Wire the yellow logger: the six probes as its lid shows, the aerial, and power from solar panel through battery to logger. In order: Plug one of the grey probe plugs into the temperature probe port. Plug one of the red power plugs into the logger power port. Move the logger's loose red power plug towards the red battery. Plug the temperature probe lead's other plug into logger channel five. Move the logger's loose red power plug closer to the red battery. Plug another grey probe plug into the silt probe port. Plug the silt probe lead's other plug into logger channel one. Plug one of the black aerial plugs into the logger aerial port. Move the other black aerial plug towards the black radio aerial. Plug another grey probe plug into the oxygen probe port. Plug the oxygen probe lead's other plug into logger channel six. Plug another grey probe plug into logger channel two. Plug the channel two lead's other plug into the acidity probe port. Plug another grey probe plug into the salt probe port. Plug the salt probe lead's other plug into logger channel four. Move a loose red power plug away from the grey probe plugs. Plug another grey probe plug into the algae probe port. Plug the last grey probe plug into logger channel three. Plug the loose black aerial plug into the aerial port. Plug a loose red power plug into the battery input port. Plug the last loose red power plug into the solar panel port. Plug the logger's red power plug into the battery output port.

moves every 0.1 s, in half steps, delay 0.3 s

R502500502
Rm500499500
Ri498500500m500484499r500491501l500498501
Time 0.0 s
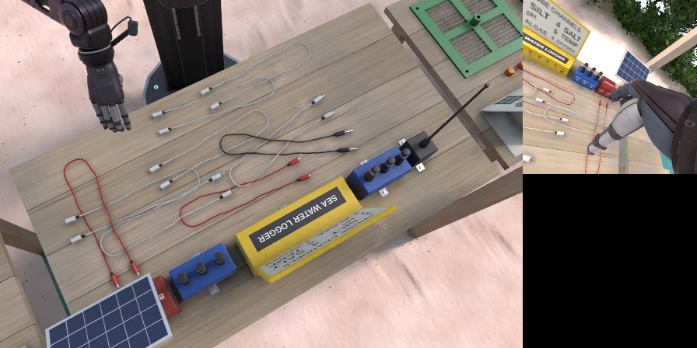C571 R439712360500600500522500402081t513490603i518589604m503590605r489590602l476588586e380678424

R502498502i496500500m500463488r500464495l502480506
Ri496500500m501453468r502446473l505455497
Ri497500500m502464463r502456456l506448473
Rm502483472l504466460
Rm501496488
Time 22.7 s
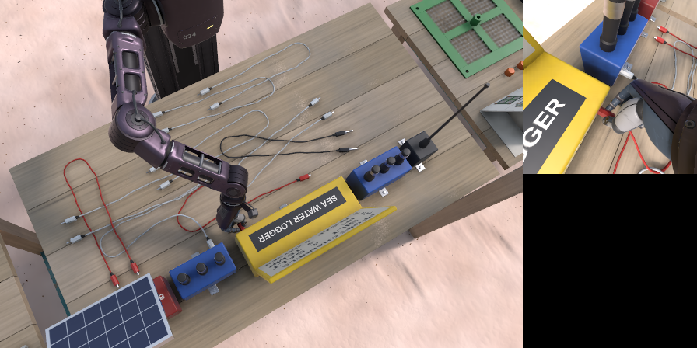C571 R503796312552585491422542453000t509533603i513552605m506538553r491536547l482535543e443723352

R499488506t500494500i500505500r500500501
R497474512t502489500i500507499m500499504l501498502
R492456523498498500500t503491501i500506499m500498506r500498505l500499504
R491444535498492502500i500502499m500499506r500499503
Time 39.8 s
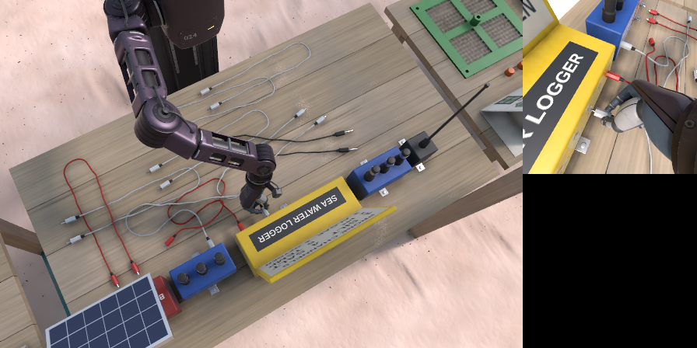C571 R519795324551584483418542461000t511531604i513551606m506538553r491536547l482535543e456722355

R520498484t510532481i510460474
Rt511531482i509460475
hold
Rt511529482i510458474
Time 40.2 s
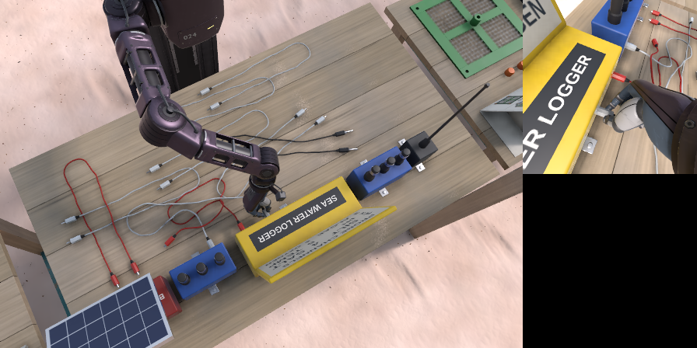C571 R521795322551584484418542461000t508535603i513554606m506538553r491536547l482535543e459723356

hold
Rt509523488i507466483
R504500498500500500500t503508497i502487497
R498498504t500499500i500501500
Rt500497500i500503500
R500498504t500496500i500505499
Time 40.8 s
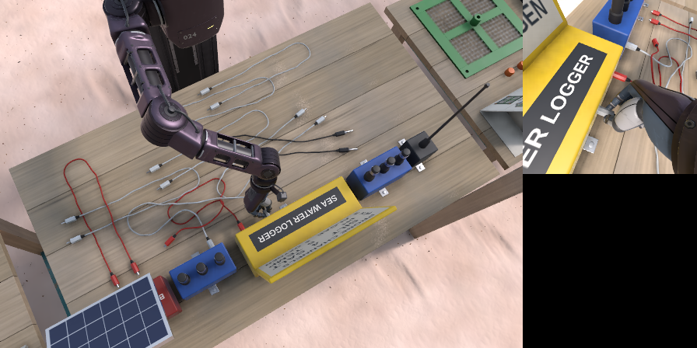C571 R521795322551584484418542461000t508535602i512555606m506538553r491536547l482535543e460724356

R499490506t502487501i500506499m500499504r500499504l500500501
R495480511t503488501m500500505r500499503l501499505
R488466521t503491501i500499499m500500505r500498506l500499504
R483458534t502496501i500497500m500500505r500500503l500499502e484448500
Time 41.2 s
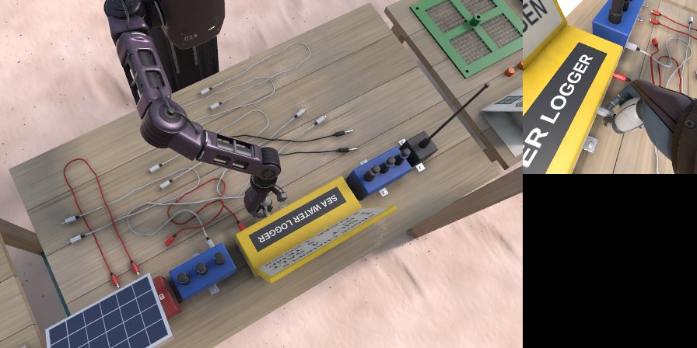C571 R521795322551585484418542461003t508532603i512558606m506538553r491536547l482535543e459723355

R478454542m500500504r500500503l500500501e482438502
R477456547m500499503l500500501e482442504
R482468538t501500500i500499500m499500502r500500502e482464502
R487478527l500500501e488478501
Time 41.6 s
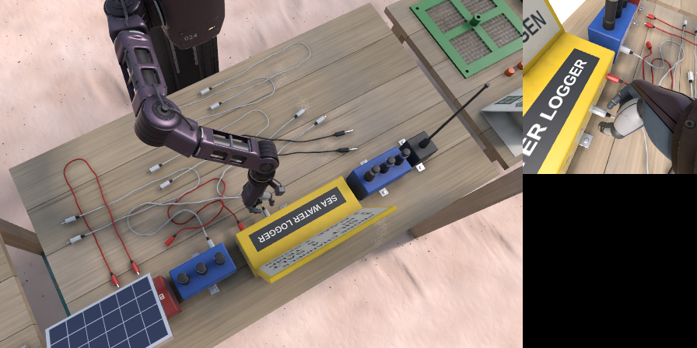C571 R519789327551584483418542461016t512520604i512560605m506537559r491534552l481534547e455714355

Rl501500501e492494499
R499496508m500500501r500500501
Rl501500501
Rr500499501
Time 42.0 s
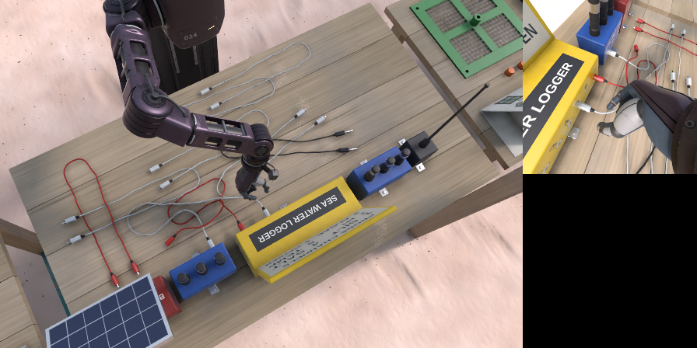C571 R515783333551584483418542461015t512520604i512559606m505537562r491534554l481534548e453709356

hold
Rl500499501 B500503498
B501513490
B504528480
B506542470
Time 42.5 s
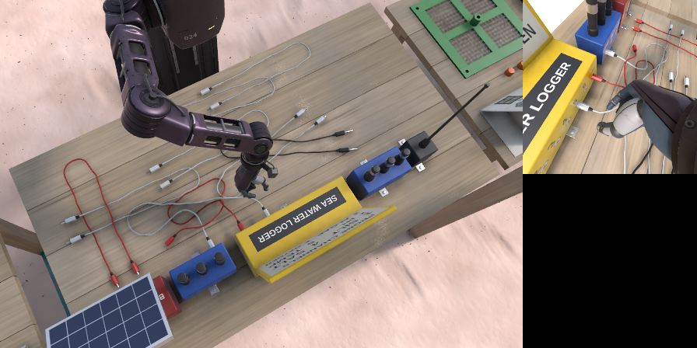C571 R515783333551584484418542461015t512520604i512559606m505536562r491534556l482533549e452709355

B508553462
B509560456
B510562455
B509561456
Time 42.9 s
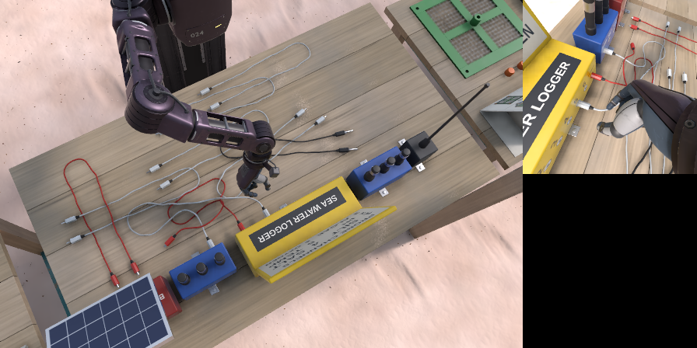C571 R518783335550584481416542467015t512520604i512559606m505536562r491533556l482533550e459709362

B508556459
B507547466
B505535474
B503521484
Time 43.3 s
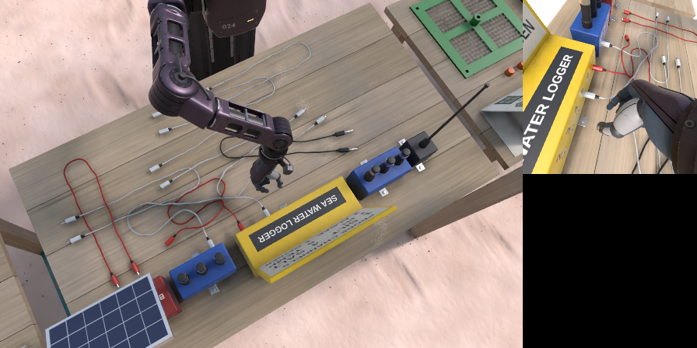C571 R525783336547584475412542476015t512520604i512559606m505536562r491533556l482533550e467709369

hold
hold
hold
hold
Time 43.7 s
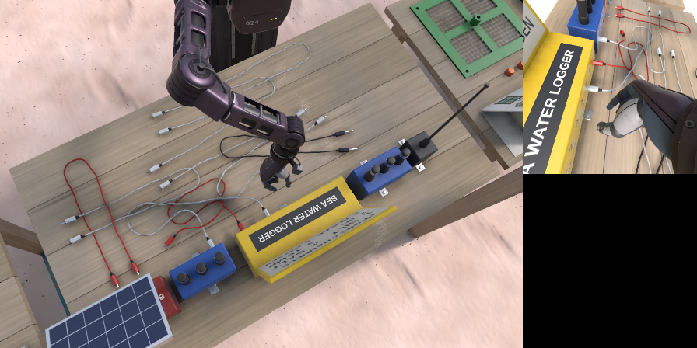C571 R530783337545585471411542483015t512520604i512559606m505536562r491533556l482533550e474709374

hold
R488500497498502504500
R463500492499506506500
R430500481497512512500
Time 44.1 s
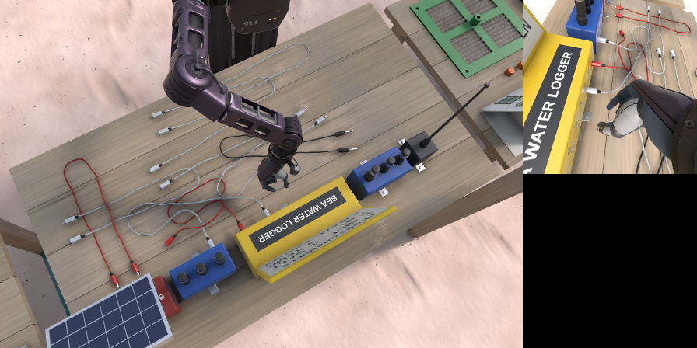C571 R529783337545584471411542484015t512520604i512559606m505536562r491533556l482533550e474709374

R403502474498516516500e471478507
R384502467498520522500e471478507
R378502466498522522500e463484508
R376502466498522524500
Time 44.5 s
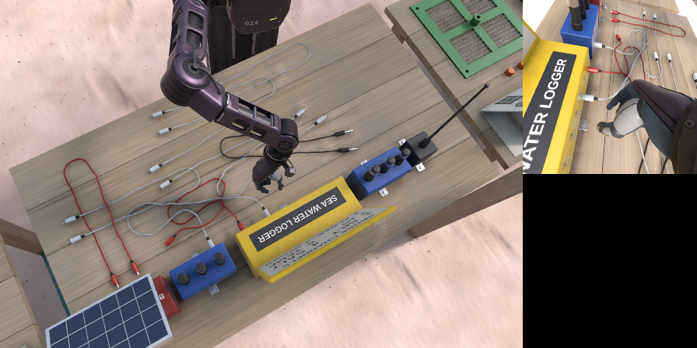C571 R522783335541586469409538487015t512520604i512559606m505536562r491533556l482533550e471708374

R376504466498522524500
R374504466498522524500
R374504468500522524500
R376506468502522522500
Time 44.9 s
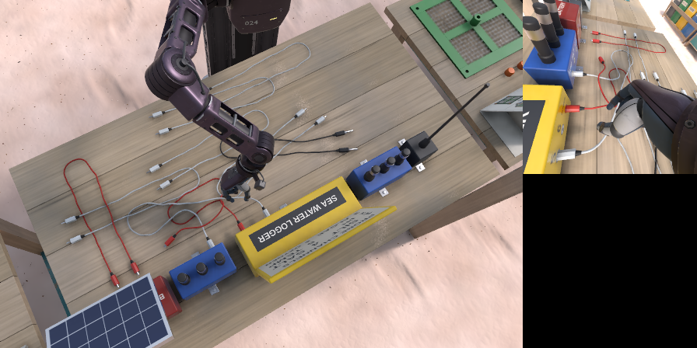C571 R498784328523590464403525499015t512520604i512559606m505536562r491533556l482533550e464706376

R382508468502520522500
R402516470502516518500
R429522473501512514500
R460526480
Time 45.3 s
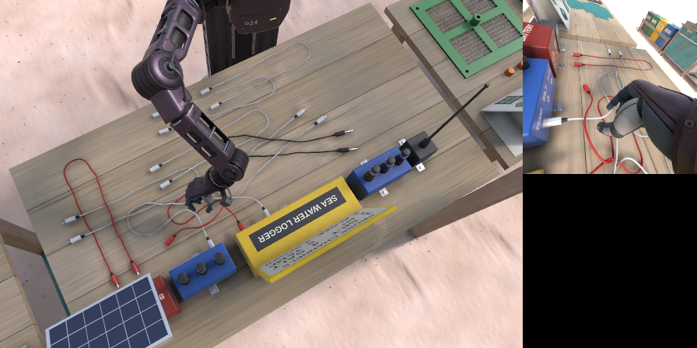C571 R473785321504593462401510514015t513520604i512559606m505536562r491533556l482533550e456708376

R485522487
R497514494498500502500
hold
hold
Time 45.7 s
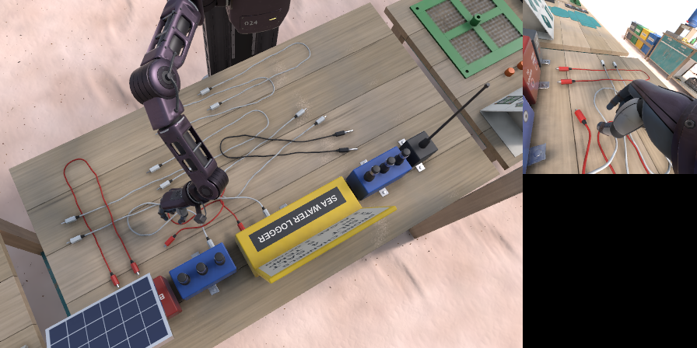C571 R457790315492593464403500522015t513520604i512559606m505536562r491533556l482533550e455714375

hold
R499506494506500497500
R496514482514502497500
R495526468524502496500
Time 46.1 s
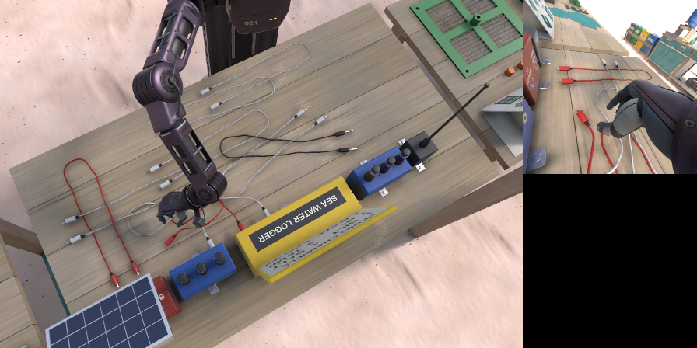C571 R456792314491593463403500522015t513520604i512559606m505536562r491533556l482533550e456716375

R492534463527502493500
R495536468521502494500
R494534479512500497500
R497526488504500500500
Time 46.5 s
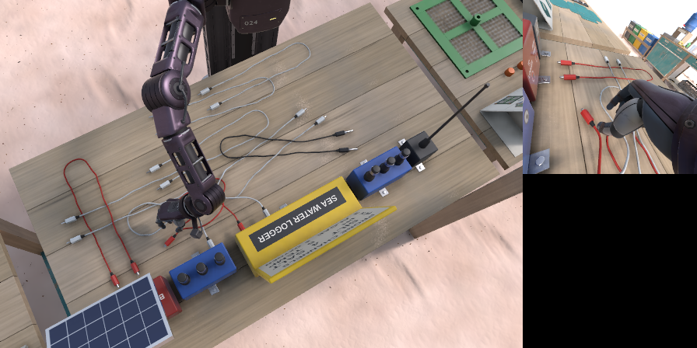C571 R455795310493596474403499523015t513520604i512559606m505536562r491533556l482533550e460722374

R500518496t500503500i500495500
R500510500t500505500i500494500e537544510
Ri500494500e523528508
R500500502t500504500i501494500
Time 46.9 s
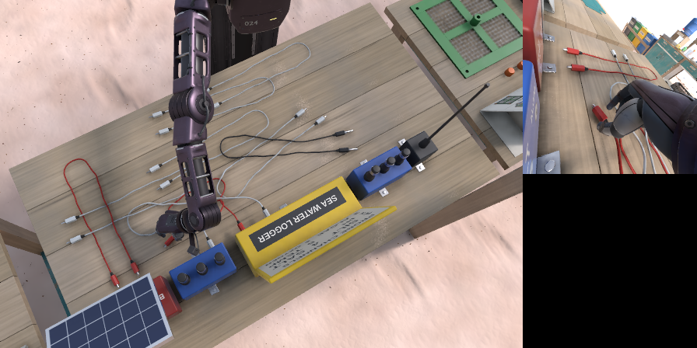C571 R455802306496598483403500524015t513520604i512559606m505536562r491533556l482533550e472739373

R500498502t500504500i501494500
Rt500504500i501493500
Rt500502499i500496499
Rt501511496i502488495m500500498r500501498l500501499
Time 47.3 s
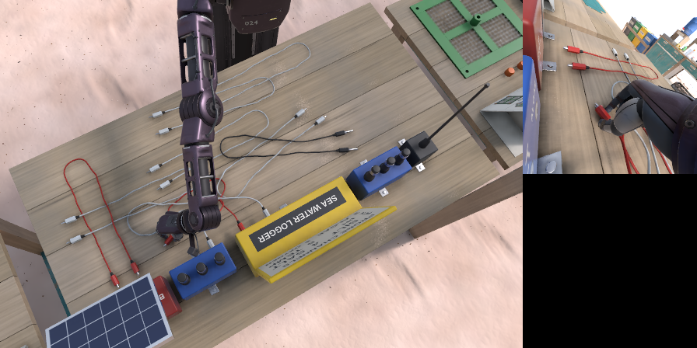C571 R454803306496598482403500524007t513525605i513552606m505537562r491533556l482533550e478745375

Rt502520492i504481490m500500497r500500497l501500498
Rt503523491i504479490
Rt503522491i504481491m500500497r500500498l501500498
R502494502t503522491r500500498l501500498e492490499
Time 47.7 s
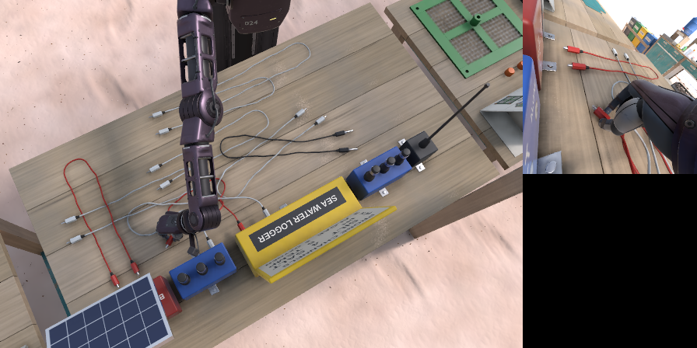C571 R454803306495598482403500524003t513527604i513548605m505537562r491534555l482533550e478745375

R500490502m500500497r500500498e479480494
R494480501500494500500r500500498l500500498e449452489
R486466499500488500500
R465460493498476500500m500500498r500500498l500500498
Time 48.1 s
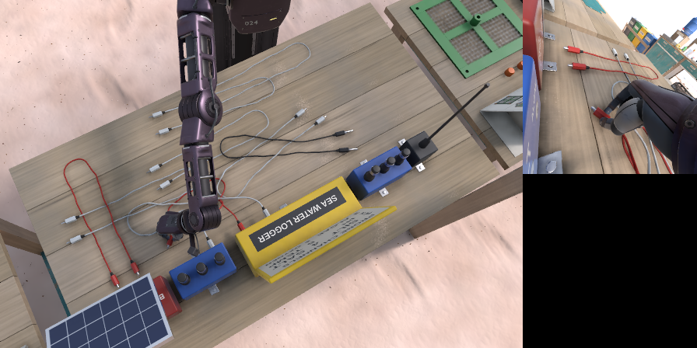C571 R455803306495598482403500524001t512528604i514547605m505537558r491534552l483533547e477744375

R442460486494466501500
R417468474488460499500t504521491m500500498r500501498l500501498
R400480466484458500500e406484523
R391488459482456498500m500500498r500501498e412512527
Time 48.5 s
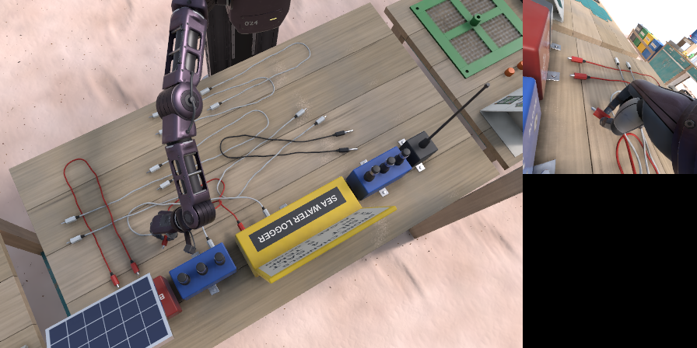C571 R450797304497598481401500513001t512528604i514547605m505537556r492533550l482533545e466734373

R391492455480456498500e426532525
R416494464482460498500
R454500481486466497500
R510506499490474497500
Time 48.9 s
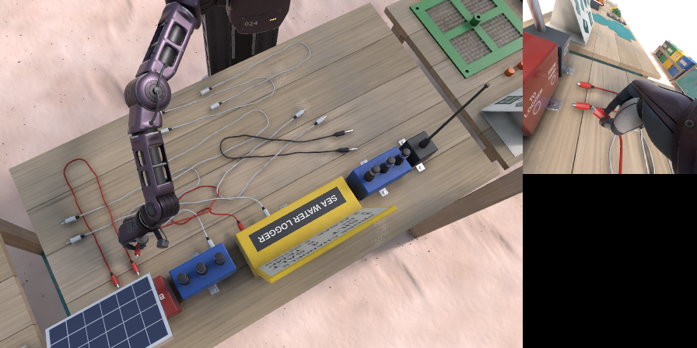C571 R431794296505596472401501485001t513528604i514547605m505537554r492534548l482534543e448729377

R556512517494482499500
R579520522498488500500
R574524521500490500500
R554532513
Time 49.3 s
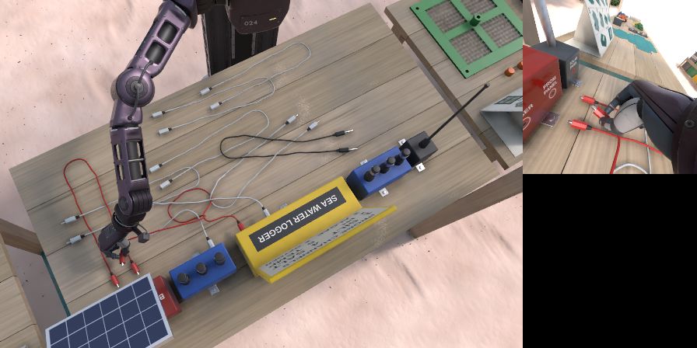C571 R426794293514593465407500464001t513528604i514547605m505537553r492534548l482534543e439732381

R535536509
R520532504
R512522503
R508508501
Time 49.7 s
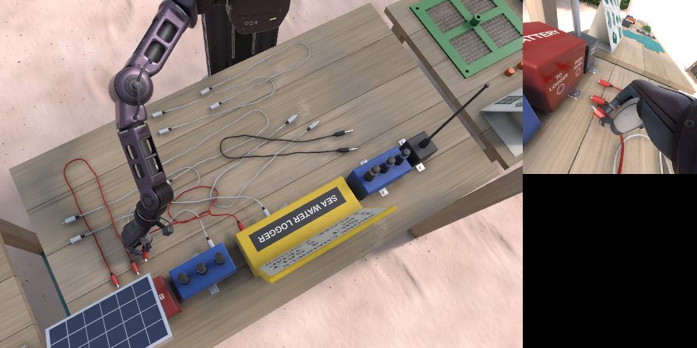C571 R438800296516593466409500459001t513528604i514547605m505537553r492534548l482534543e437731381

hold
hold
hold
R500502504t501513495i502488495r500501500l500501500
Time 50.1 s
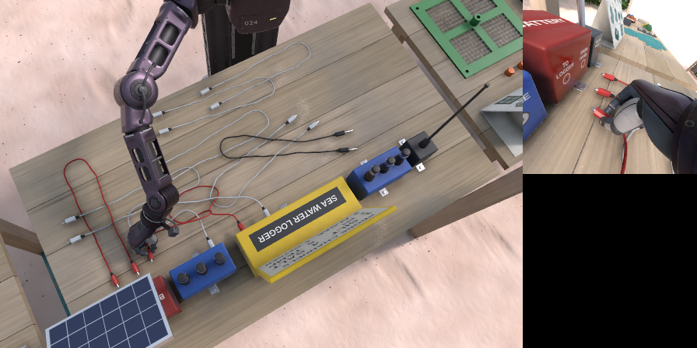C571 R440803296516593466409500459001t513529603i513548605m505537553r492534548l482534543e440733380

R501500506t500502499i500498499r500501500l500501500
Rt500498500i500502500r500499500l500499500
R500498504t500496500i500503500r500499500l500499500
R499490506t500493500i500508500m500500501r500499501l500499501
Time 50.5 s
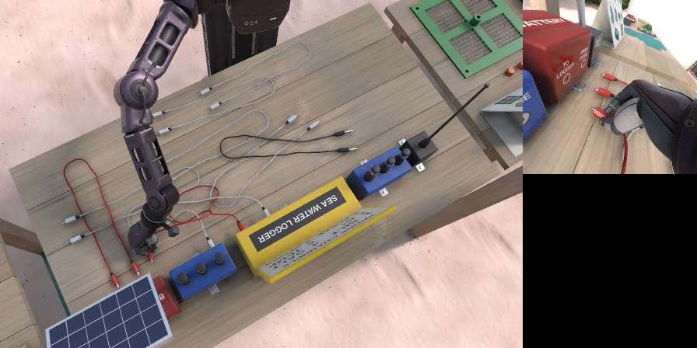C571 R440803296516593466409500459001t513529603i513548605m505537553r492535548l482534543e440733380

R495480515t499492501i499509500m500499504r500500503l501499503
R485470530i499506500r500499503
R475468547t500498501m500499506r500500505l501500504
R464472566m500500503l500500503
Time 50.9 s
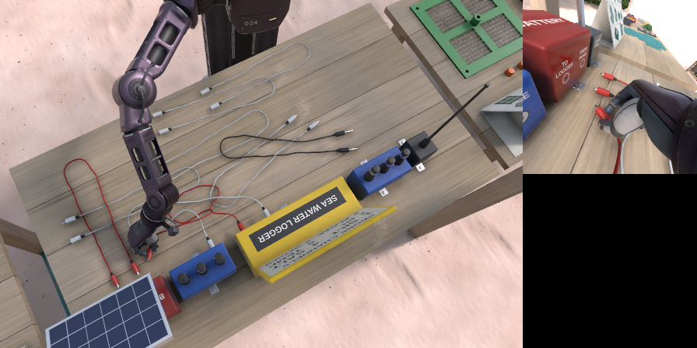C571 R440803297516593466409500459010t513523604i513554605m505537554r492534548l481534544e439733381

R460480578t500501500l500500503e418486562
R456484583m500500502r500500502
R456484583m500500502r500500502
R456484585l500500501
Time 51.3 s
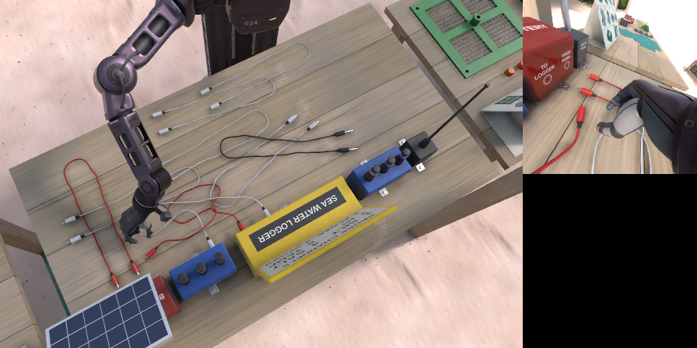C571 R434797306515593466409500459015t513519605i512558605m505536559r492534553l482533548e429727386

R456486585m500501501
R456486583m500501501
R456486583m500501501
R458486579
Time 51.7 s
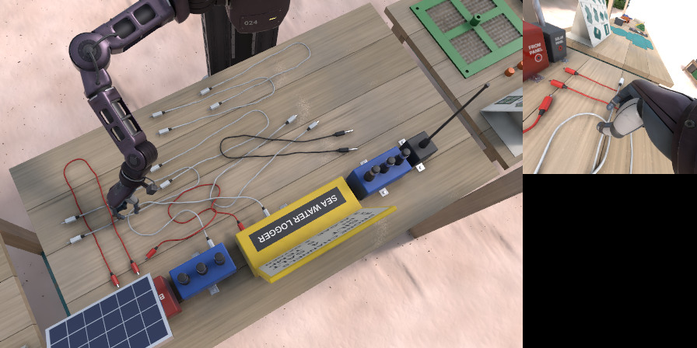C571 R426794322516593465409500459015t513520604i512558605m505536561r492534555l482533550e414726400

R463488572
R471492553
R481494536
R492496517
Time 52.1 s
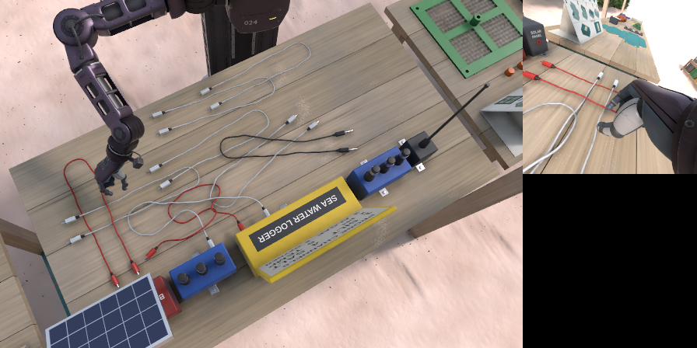C571 R417792338516593465409500459015t513520604i512558605m505537562r492534555l482533550e403727417

hold
R502500502
hold
hold
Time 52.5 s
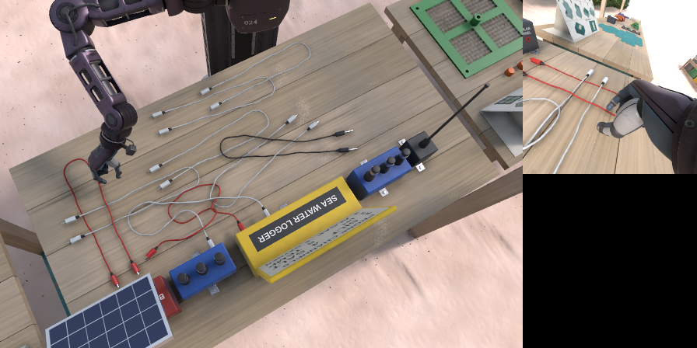C571 R413791344516593466409500459015t513520604i512558605m505537562r492534555l482533550e399729427

B501501505
B505507518
B511514537
B516522553
B518525562
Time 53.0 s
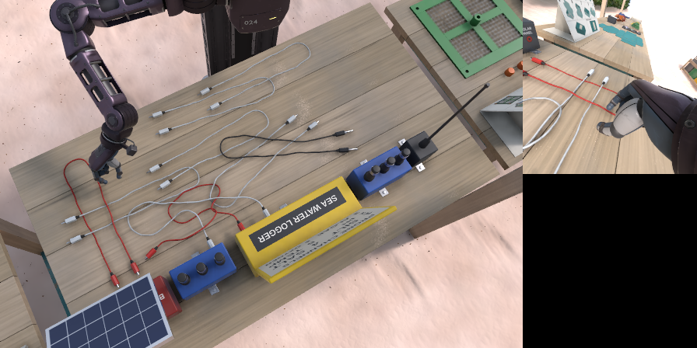C571 R414791344516593466409500458015t513520604i512558605m505537562r492534555l482533550e400729427

B517526563
B515522556
B512517542
B507509524
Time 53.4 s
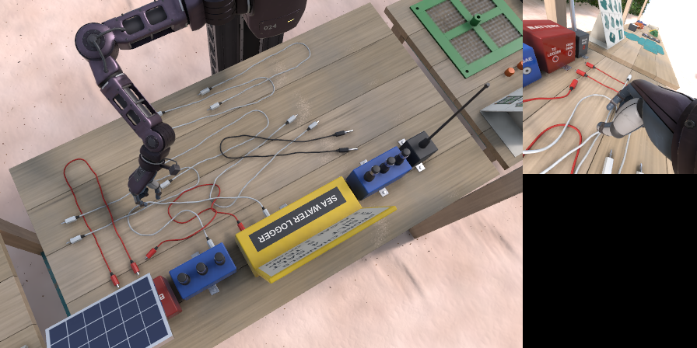C571 R447791327521593469417500445015t513520604i512558605m505537562r492534555l482533550e416729409

hold
hold
hold
hold
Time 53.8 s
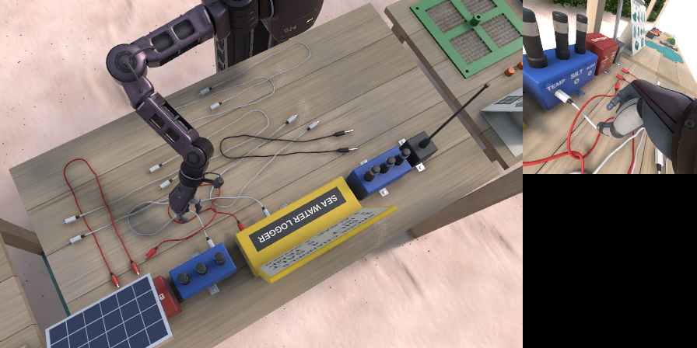C571 R470791318524593471423500436015t513520604i512558605m505537562r492534555l482533550e434729395

hold
hold
hold
hold
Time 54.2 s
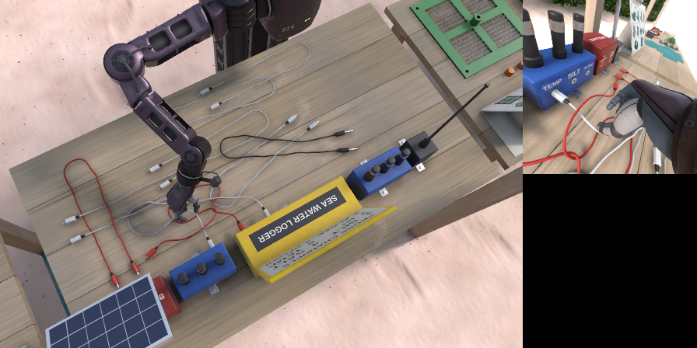C571 R468791319524593471423500437015t513520604i512558605m505537562r492534555l482533550e434729395

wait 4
Re500496500
hold
hold
Re500500500
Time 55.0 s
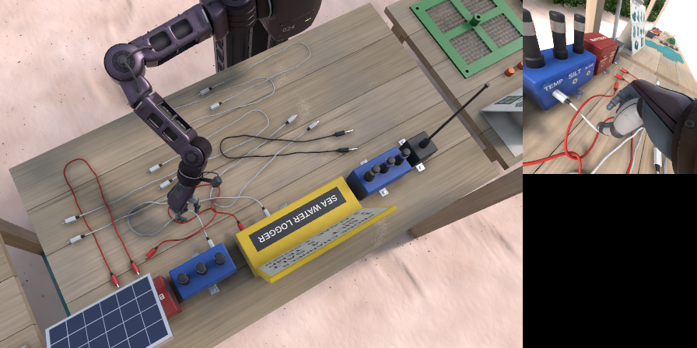C571 R469791319524593471423500437015t513520604i512558605m505537562r492534555l482533550e434729395

Re498500500
Re498500500
Re498500500
Re500500500
Re500500500
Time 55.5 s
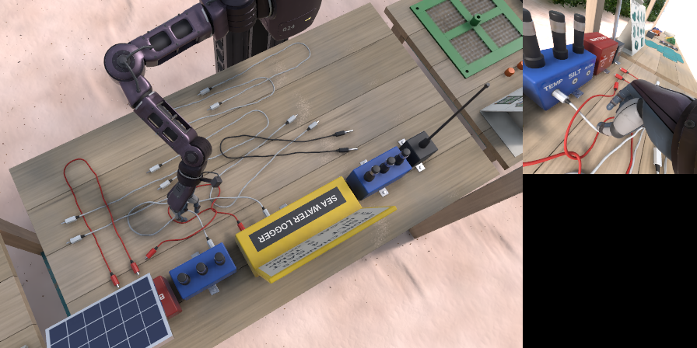C571 R469791319524593471423500437015t513520604i512558605m505537562r492534555l482533550e434728395

Re500500500
Re500500500
Re498500500
Re498500500
Re500500500
Re500498500
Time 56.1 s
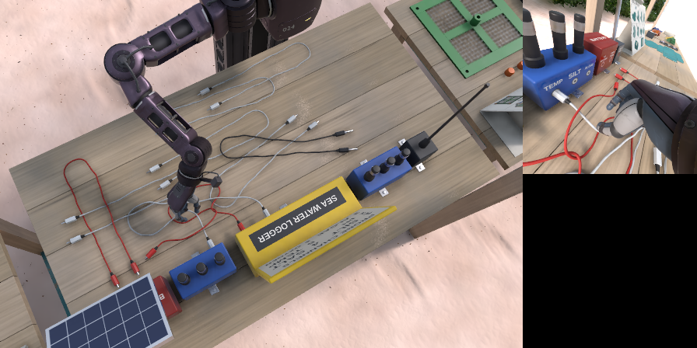C571 R469791319524593471423500437015t513520604i512558605m505537562r492534555l482533550e434728395

Re500500500
Re498500500
Re498500502
Re519428474
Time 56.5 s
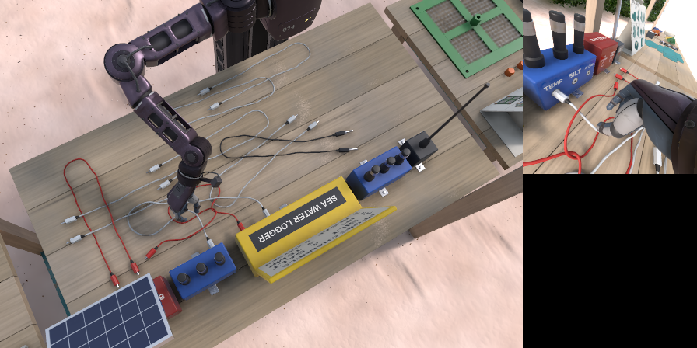C571 R469791319524593471423500437015t513520604i512558605m505537562r492534555l482533550e434728395

R500498504500502500500e527410467
R496494519500512500500e495498507
R488486537502528498500
R475474569503550494500
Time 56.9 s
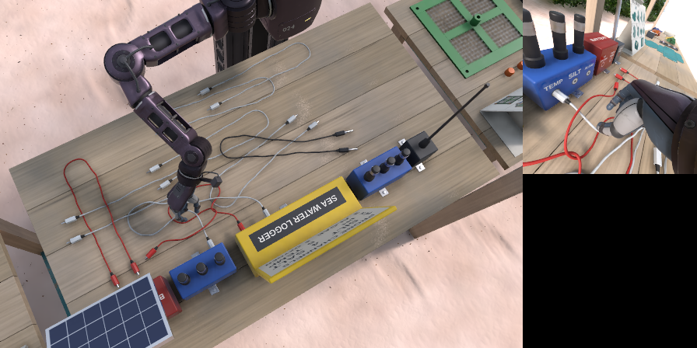C571 R469791319524593471423500436015t513520604i512558605m505537562r492534555l482533550e434728395

R463466592503568492500
R457460609503580492500
R454460619503592492500e592238453
R460456623503610494500e630220431
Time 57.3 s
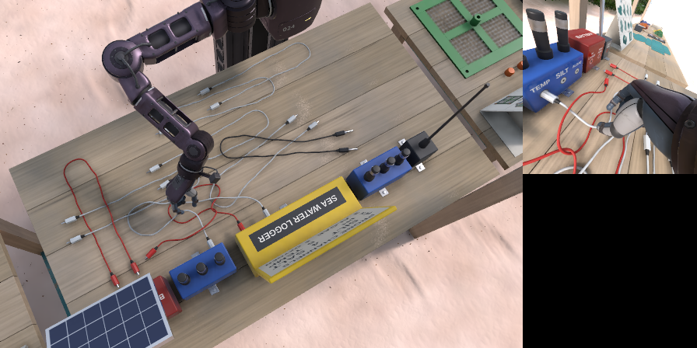C571 R466788325521593468413502450015t513520604i512558605m505537562r492534555l482533550e432728398

R480450621502626498500e669222399
R524456596503636506500e716250348
R567480566507642513500e750312306
R597514541512646517500e748390290
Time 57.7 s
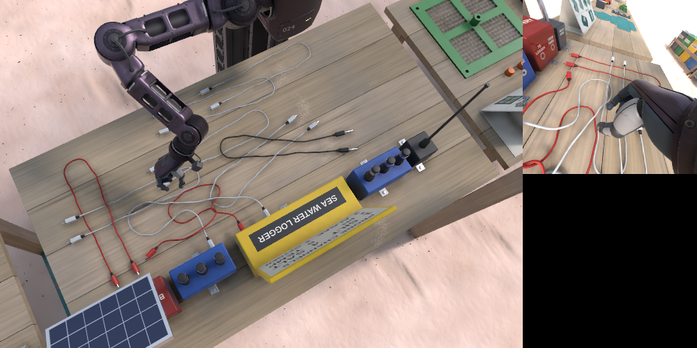C571 R454787340515592464402510484015t513520604i512558605m505537562r492534555l482533550e429717405

R609546521514640517500e735464296
R600570512514622515500e688524328
R573580507511594509500e623560379
R528560501506550503500e545554445
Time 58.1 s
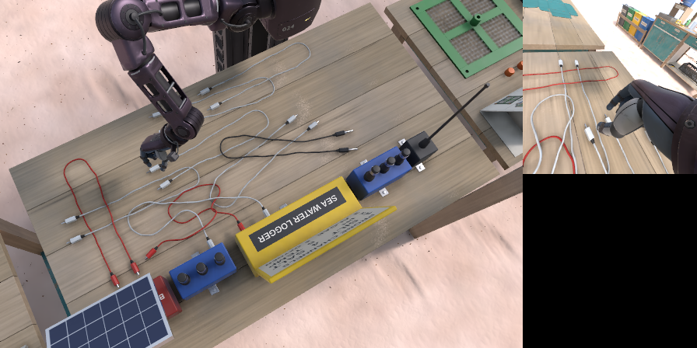C571 R446779350493592461408509538015t513520604i512558605m505537562r492534555l482533550e445689395

R492526497
R488510503
hold
hold
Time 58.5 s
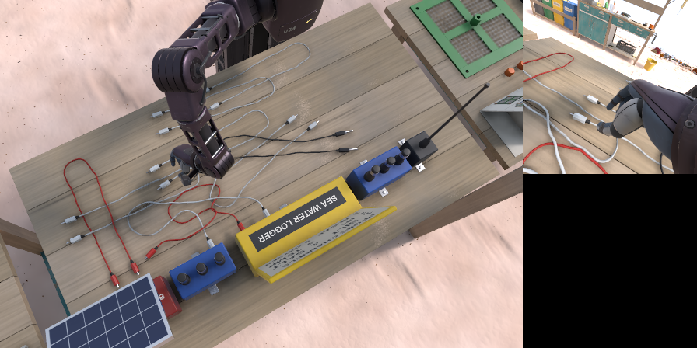C571 R458790351468592480445500584015t513520604i512558605m505537562r492534555l482533550e470695372

hold
R498500500t500501500
R494508497500498500500t500504500i500498500
R487518489500496500500t501511498i502490498m500500499r500500498l500500499
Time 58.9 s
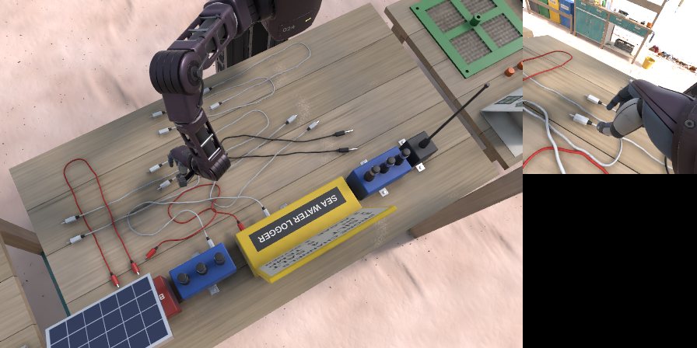C571 R457792351468593480446500584015t513520604i512558605m505537562r492534555l482533550e469696372

R478530482500492498500t500504499i500497499m500500501r499500500l501500500
R472540479500490498500t501512497i502489497m500500499r500500498l500500499
R476540482500492498500t499496501i499504501m500500501r500500501l500500501
R483538488500494500500i499504502
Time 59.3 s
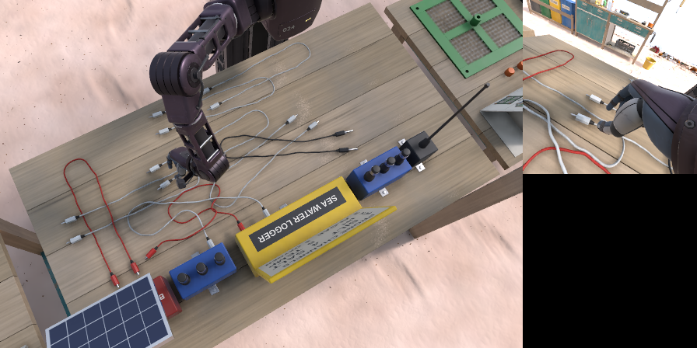C571 R455793350469593480445500583010t513524604i513556605m505537562r492534555l482533550e469698371

R491528493
R496518496t500503501i500498501
R500508500i500495500
Rt500506500i500494500
